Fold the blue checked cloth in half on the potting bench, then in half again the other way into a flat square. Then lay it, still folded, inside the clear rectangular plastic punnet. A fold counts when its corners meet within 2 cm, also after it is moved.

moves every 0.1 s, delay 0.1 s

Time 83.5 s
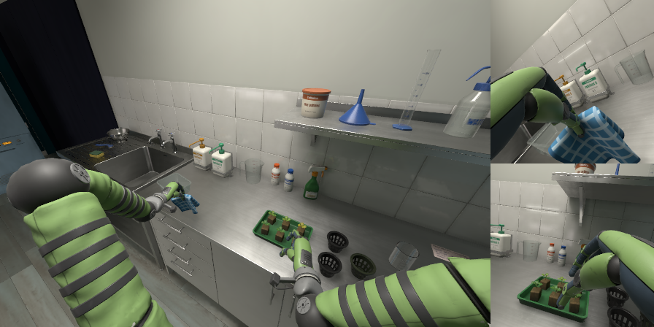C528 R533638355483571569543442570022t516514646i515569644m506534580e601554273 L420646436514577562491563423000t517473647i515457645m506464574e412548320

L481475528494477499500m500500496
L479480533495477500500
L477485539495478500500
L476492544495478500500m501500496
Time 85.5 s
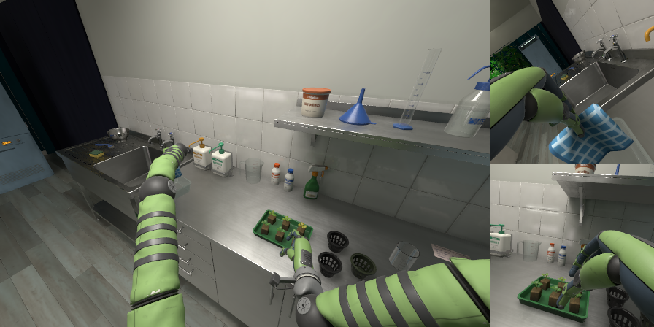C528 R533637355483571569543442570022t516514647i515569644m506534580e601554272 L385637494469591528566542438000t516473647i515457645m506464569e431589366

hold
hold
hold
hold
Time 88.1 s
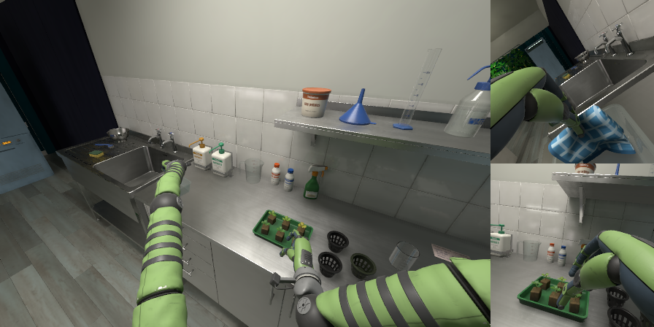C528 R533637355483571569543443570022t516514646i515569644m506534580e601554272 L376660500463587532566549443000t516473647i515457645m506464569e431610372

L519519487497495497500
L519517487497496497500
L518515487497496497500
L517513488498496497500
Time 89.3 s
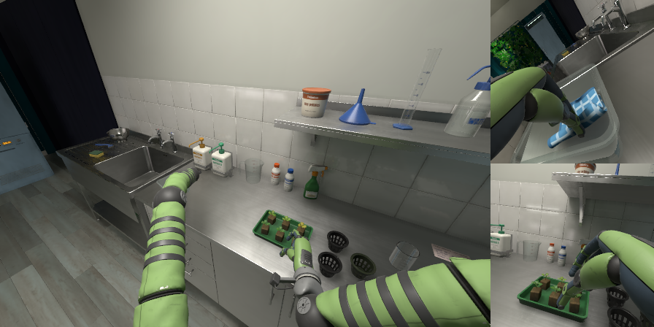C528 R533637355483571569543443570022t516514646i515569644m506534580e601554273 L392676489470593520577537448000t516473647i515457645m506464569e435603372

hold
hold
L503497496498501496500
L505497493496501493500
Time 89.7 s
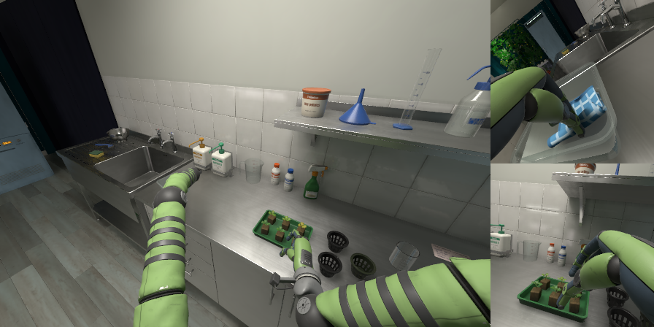C528 R533637355483571569543443570022t516514646i515569644m506534580e601554273 L393677489470593519578536448000t516473647i515457645m506464569e436603372

L506496492494501490500
L505497492494501491500
L504497494496501493500
hold
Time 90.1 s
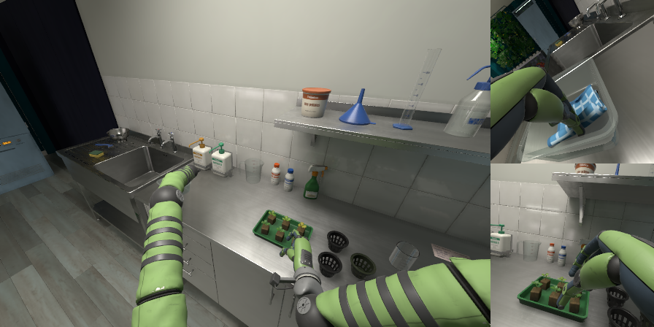C528 R533637355483571569543442570022t516514646i515569644m506534580e601554273 L395676487479597513580525445000t516473647i515457645m506464569e433602371

hold
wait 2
L500497499t500477498i504523487m500501498
L500496499t499489500i501507494m500501502
L500495499t499502500i500488499m500504506
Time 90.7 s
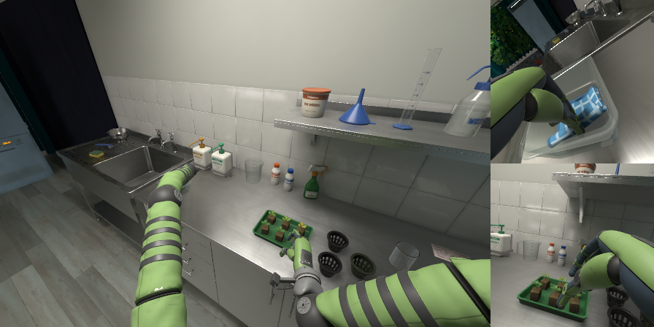C528 R533637355483571569543443570022t516514647i515569644m506534580e601554273 L395676486482597513580522445000t516473647i515456645m506464569e432601371

L500495499t499507499i500482499m500502510
L499495499t498510499i500483499
L499494499i500490500m500500507
L498489500t498502500i500498500m500500503
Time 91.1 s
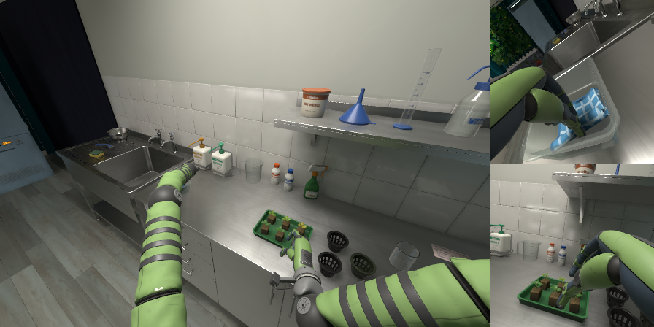C528 R533637355483571569543443570022t516514646i515569644m506534580e601554273 L395675486482597513580522445007t517476647i515443644m506466575e432601371

L498484501m500500503
L498480501
L498478500500500501500i500501500
L497474498501500502500t499500500
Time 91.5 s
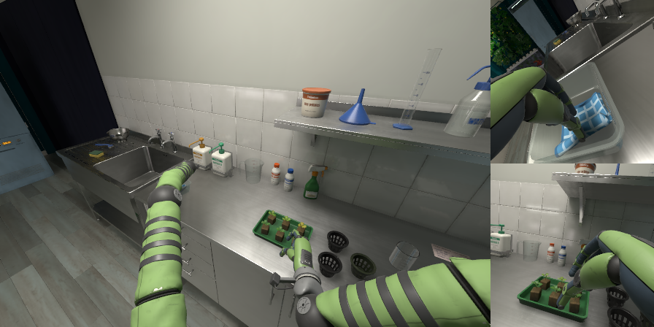C528 R533637355483571569543443570022t516514646i515569644m506534580e601554273 L394672487482597513580522445012t516480647i515438644m506467578e432601371

L495469495502500503500
L491467488504500504500
L487467482505500505500
L485471478505500505500e495458481
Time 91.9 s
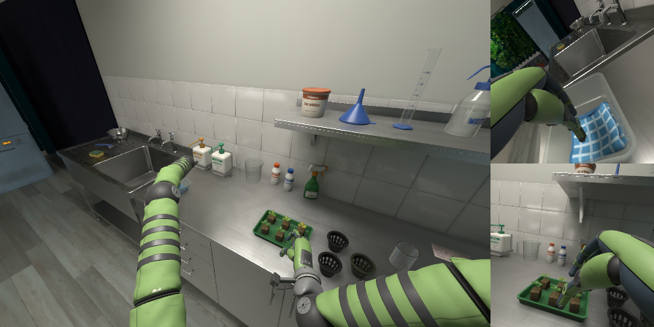C528 R533637355483571569543443570022t516514646i515569644m506534580e601554272 L393664487479597514580525445012t516480647i515438644m506467579e431595368

L485478477503500504500
L490487483
L495493490501500501500
Lt499500499m500500503
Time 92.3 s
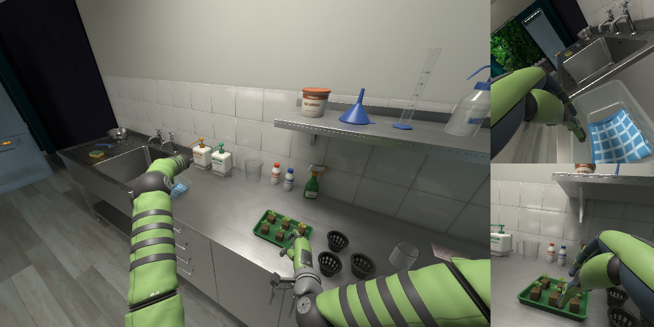C528 R533637355483571569543443570022t516514646i515569644m506534580e601554273 L388655481474595519578532447012t516480647i515438644m506467579e429582363

hold
Lt499501499
hold
hold
L495504505499503504500
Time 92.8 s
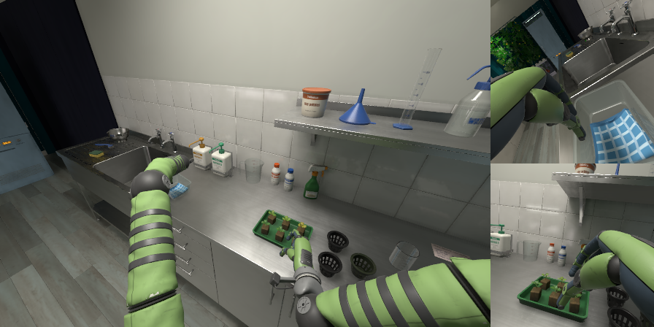C528 R533637355483571569543443570022t516514646i515569644m506534580e601554273 L387654479474595519578532447010t516477647i515438644m506467580e429581362

L489510511498506508500
L481518519496509513500
L477523523496510516500
L476526521496509515500m500499502
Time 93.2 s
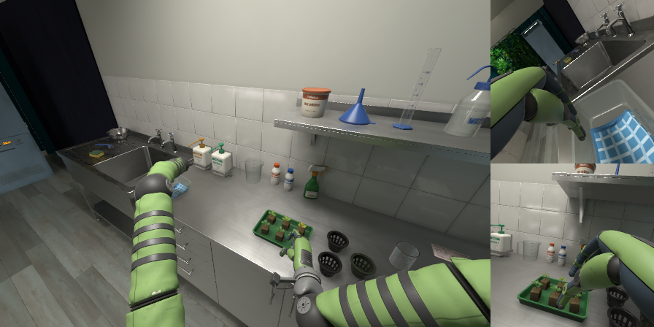C528 R533637355483571569543443570022t516514647i515569644m506534580e601554273 L383658484466592518571538441010t516477647i515438644m506467580e430586365

L479529516498508512500
L484529510499505507500
L488529505t499503498m500500502
L494526502
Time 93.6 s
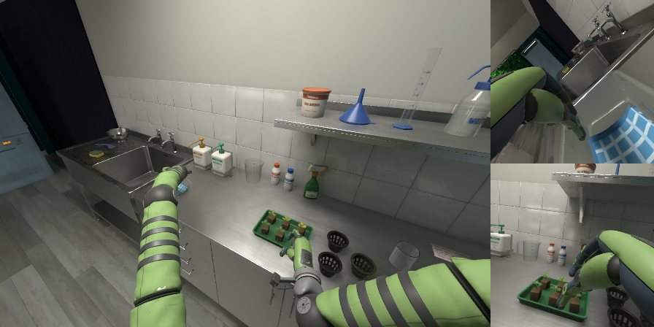C528 R533637355483571569543443570022t516514646i515569644m506534580e601553272 L376666489457588518561544434010t516477647i515438644m506466581e430600370

L497523500
L500519498
L500516498
L500510498
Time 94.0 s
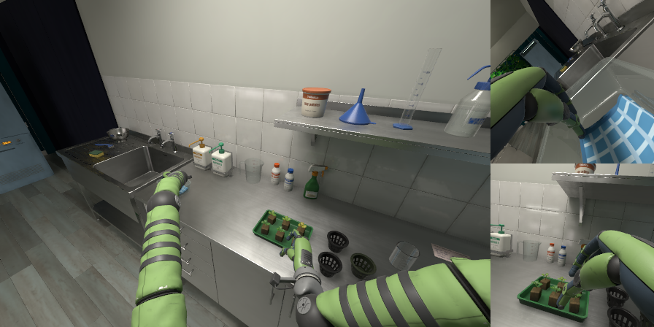C528 R533637355483571569543443570022t516514646i515569644m506534580e601553272 L374676490456588519560544434008t517475646i515438644m506466581e430607371

L500505498t499506499m500500501
Lt499508499
Lt498509499
L500504498t498510499m501500500
L500503498t498510500
L500496498t498511500
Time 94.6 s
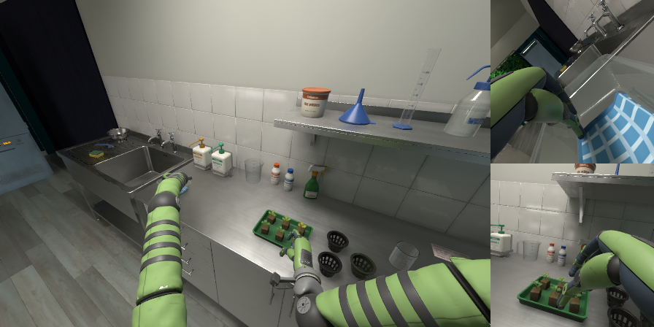C528 R533637355483571569543442570022t516514646i515569644m506534580e601554273 L374677490456588519560545434008t516475647i515438644m506466581e430609372

L501488498
L502480499t498510499
L503475501502500499500t497508499
L507477507507501496500t498502500
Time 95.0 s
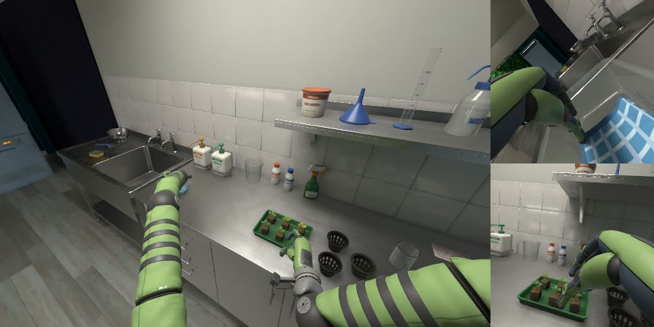C528 R533637355483571569543443570022t516514647i515569644m506534580e601554272 L374675490456588519560544434014t516482647i515438644m506468581e430607371

L512484514511502492500t499498500
L516490520515503489500t499497500
L518494523517504487500
L518498523518504486500
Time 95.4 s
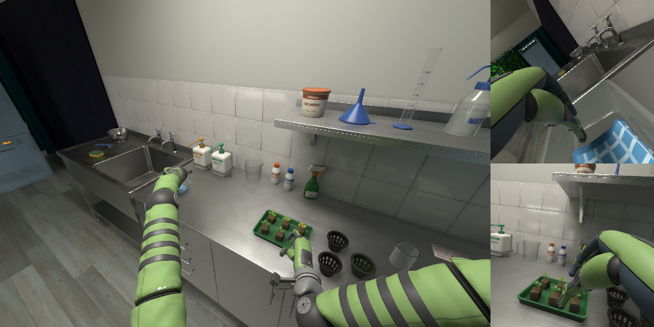C528 R533637355483571569543443570022t516514646i515569644m506534580e601553272 L378669496465588531563547438012t516480647i515438644m506467581e429605371

L517502522517503487500t499500499
L514507518514502489500
L510511514511502492500
L506514508507501495500m500500501
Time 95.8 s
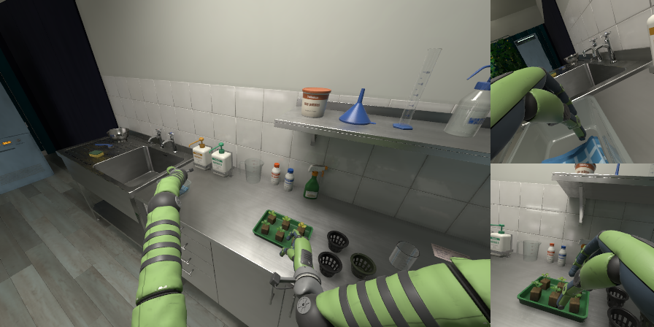C528 R533637355483571569543443570022t516514646i515569644m506534580e601553272 L385670505479585547568548444010t517477647i515438644m507466581e430608371

L503518503
L502518499m499500501
L501516498
L501510498
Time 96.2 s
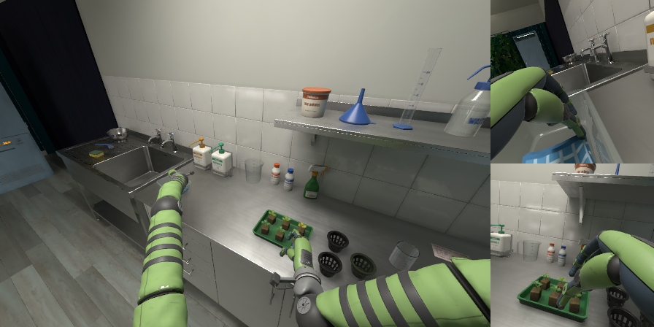C528 R533637355483571569543443570022t516514647i515569644m506534580e601553272 L386675507482584551569548446009t517477647i515438644m506466582e430614373

Lt498504499
Lm501500500
Lt497506500m501500499
L500505498t497507500
L500503498t496508500
L500497498
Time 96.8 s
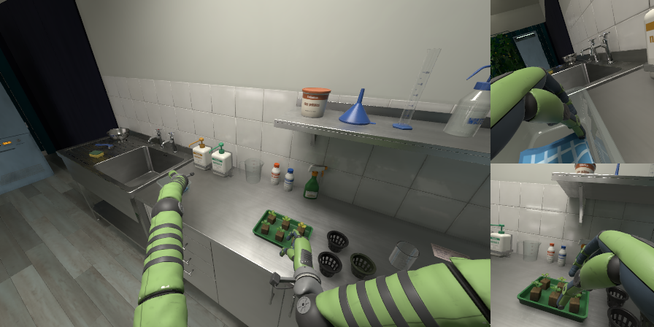C528 R533637355483571569543442570022t516514647i515569644m506534580e601554273 L386677507482584552569548446009t517476647i515438644m506466581e430616373

L500488498t496508499
L500479497t496508499
L500471494498500501500t496507499
L500464487495499501500t498501500
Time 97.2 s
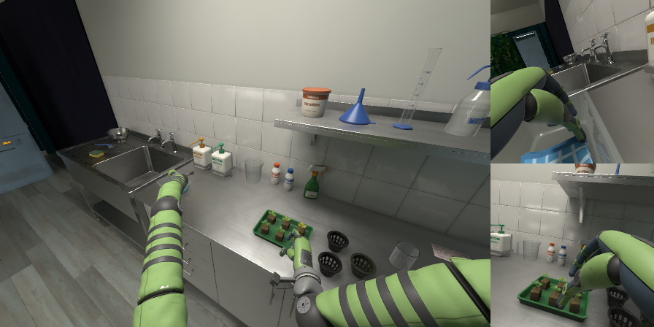C528 R533637355483571569543443570022t516514647i515569644m506534580e601553272 L385675507482584551569548446013t515481647i515438644m506467581e430614372

L499461478491498502500t499499500
L498459469489497502500t500498500
L499461462489498502500
L499467456
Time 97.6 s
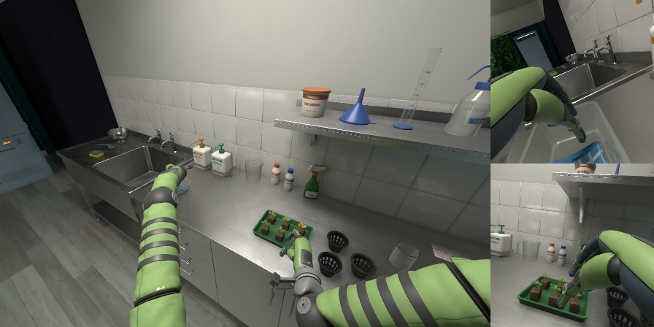C528 R533637355483571569543443570022t516514647i515569644m506534580e601553272 L385663501479587544569545444012t516480647i515438644m506467581e428600369

L500474452m500499501
L500481455t499501499
L501486463
L501491476
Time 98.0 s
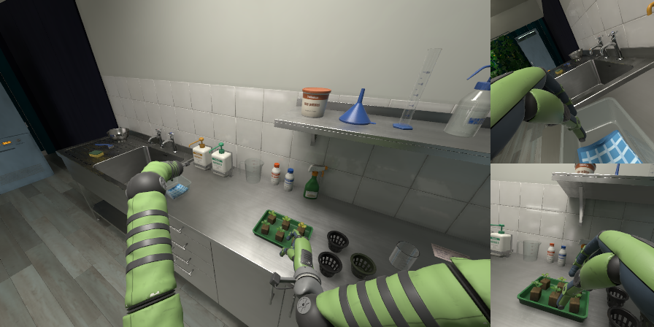C528 R533637355483571569543443570022t516514646i515569644m506534580e601553273 L384654486478589539569543442011t516479647i515438644m506467581e426579360

hold
hold
L500498498499500500500
Lm500500501
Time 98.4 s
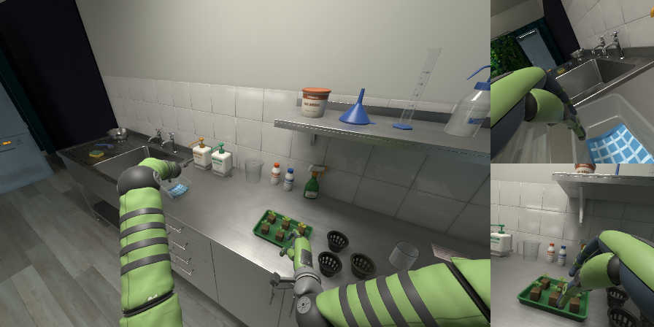C528 R533637355483571569543443570022t516514646i515569644m506534580e601553273 L385652481478590539569542442010t516477647i515438644m506466582e426574356

hold
Lt499503498
hold
L502495494t499508498i500496500
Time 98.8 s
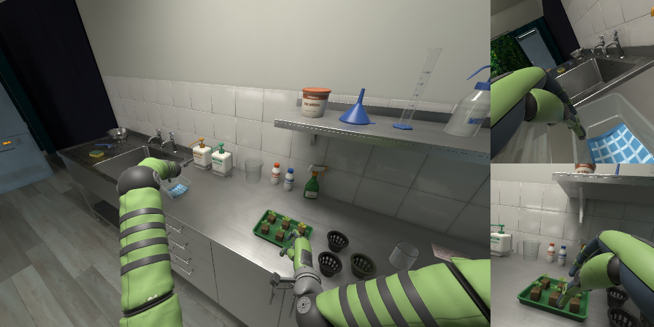C528 R533637355483571569543443570022t516514646i515569644m506534580e601554273 L384652481478590538569542441009t517477647i515438644m506466582e426574356

L506490485t499516498i500490500
L510482472t499517498i500490500
L515476460
L518474450
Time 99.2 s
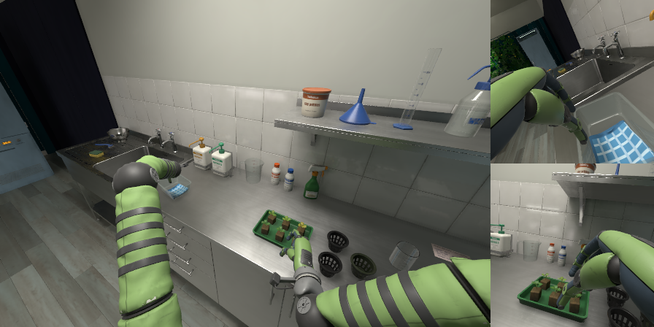C528 R533637355483571569543443570022t516514646i515569644m506534580e601553272 L387649476478590538569542441022t517485647i515429644m506467583e426569353

L521477443
L522481440
L522484440
L519486446
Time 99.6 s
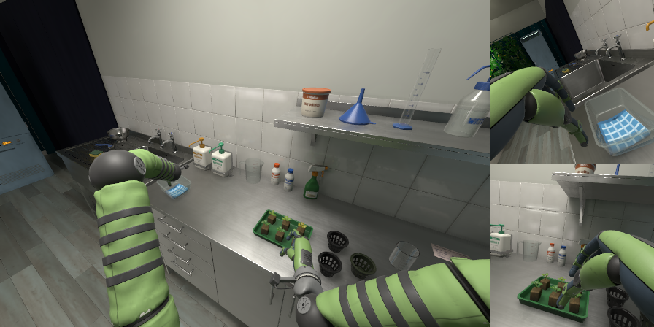C528 R533637355483571569543443570022t516514647i515569644m506534580e601554273 L392642460478590539569542442024t517487646i515428644m506467583e427554340

L516489456
L511492470
hold
L502498493
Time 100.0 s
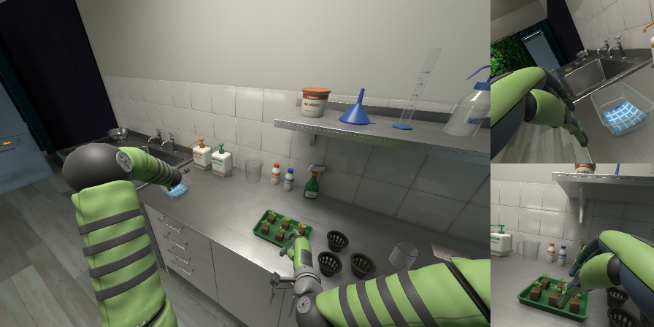C528 R533637355483571569543442570022t516514646i515569644m506534580e601554273 L398638444478590538569542442025t517487646i515428644m506467583e428545329

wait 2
Lt498505498
L500499500
L498502509501500500500
L495506522502500499500
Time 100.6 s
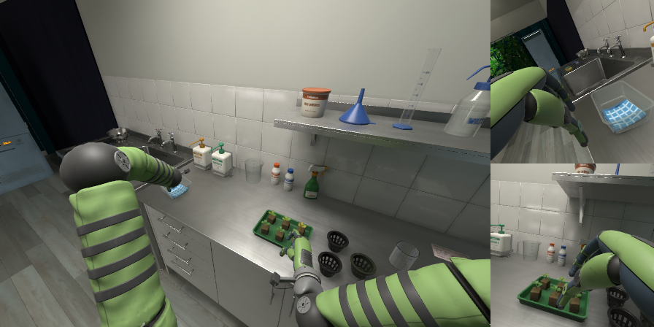C528 R533637355483571569543443570022t516514647i515569644m506534580e601554273 L398638444478590538569542441024t517487646i515428644m506467583e428544327

L491512538504501499500
L488516550505501499500t499505499
L486518557506501499500m500500499
L486519561506502498500
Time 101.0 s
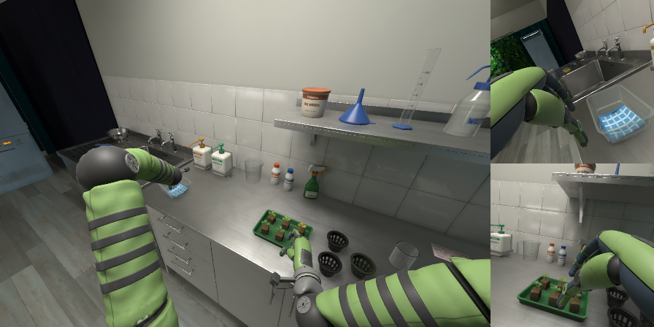C528 R533637355483571569543442570022t516514646i515569644m506534580e601554273 L396642454479589541570543442025t517487646i515427644m506467583e428550336

L485519562507502498500
L485520561507502499500
L486523559506501499500
L489526556505501500500
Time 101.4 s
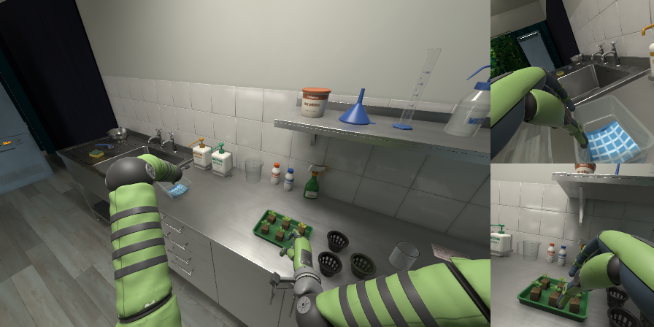C528 R533637355483571569543442570022t516514646i515569644m506534580e601554273 L392648473482587546570544443026t517489646i515427644m506467582e427565351

L490531552
L491534548
L492533540t498503500m501499499
L494530532
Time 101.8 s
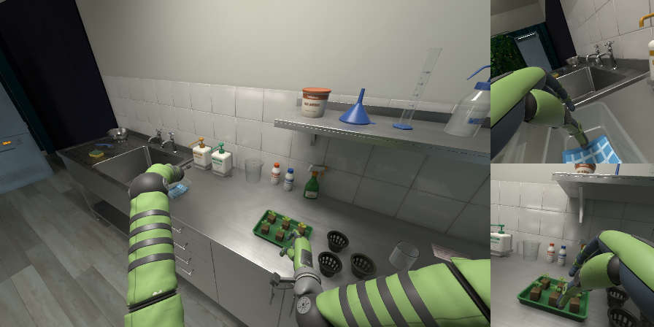C528 R533637355483571569543442570022t516514647i515569644m506534580e601553272 L387659494483585550569546445026t517489646i515427644m506467582e428586364

L497526520
L499524511
L499522504
L499520501
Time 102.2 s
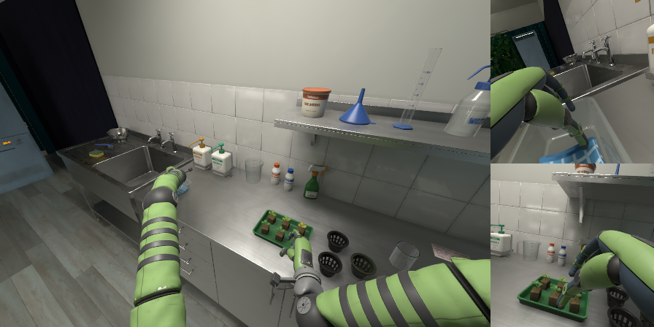C528 R533637355483571569543443570022t516514646i515569644m506534580e601553272 L386669503483585550569547445028t516490646i515427644m507467582e429603370

L501514501
L502507502
L504501503
L504499503
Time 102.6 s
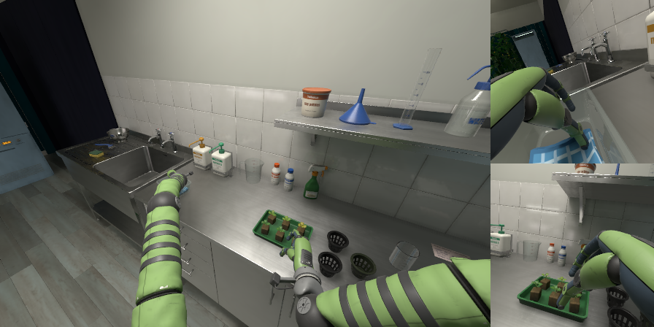C528 R533637355483571569543443570022t516514646i515569644m506534580e601553272 L386675504483585550569547445028t516490646i515427644m507467582e429609371

L504499503
L504498503
L503491501
L502483500t498502499
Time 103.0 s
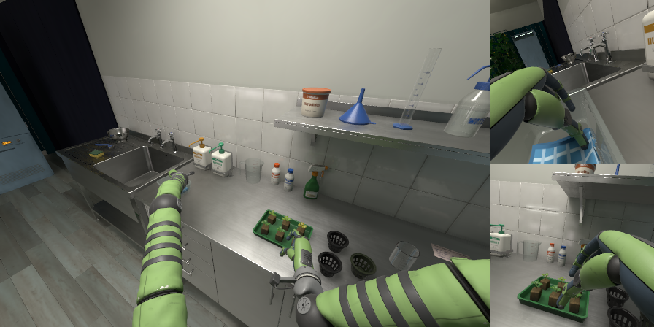C528 R533637355483571569543443570022t516514646i515569644m506534580e601553272 L387675506482585550569547445028t516490647i515427644m507467582e430612372

L501475498
L500472495499500500500t498501500
L499469486496499501500t499501500
L498465477493498502500
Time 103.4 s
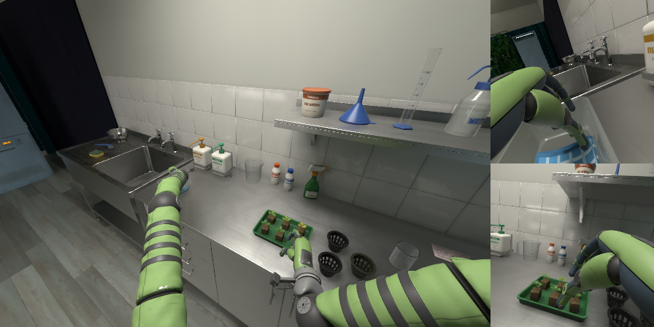C528 R533637355483571569543443570022t516514646i515569644m506534580e601553272 L387669506482585550569547445028t516491646i515427644m507467582e430608371

L497460467490497502500
L499459460489497503500m500500499
L503464450
L507470442
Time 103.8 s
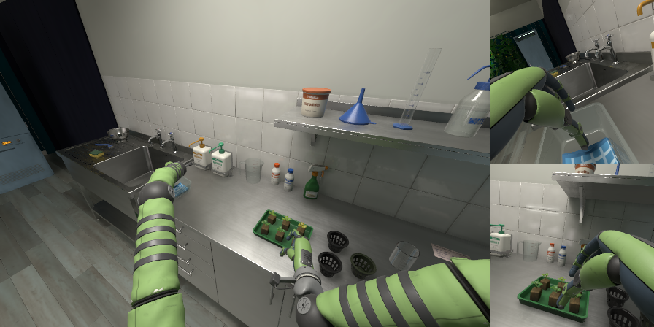C528 R533637355483571569543443570022t516514646i515569644m506534580e601553272 L386658497479588542570543443028t516491646i515427644m507467582e428592366

L509475437
L509478438
L508482448
L506487460
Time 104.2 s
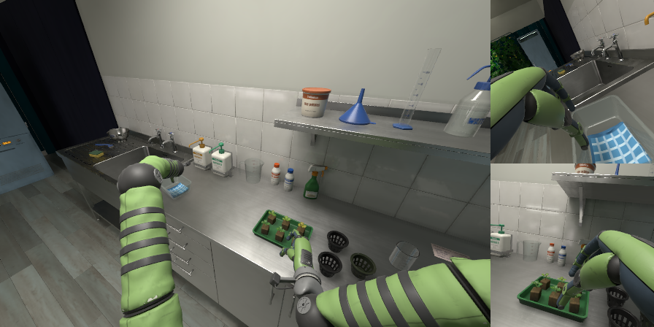C528 R533637355483571569543443570022t516514646i515569644m506534580e601553273 L388649480477589539569543442028t516491646i515427644m506467582e427569354

L505492476
hold
hold
hold
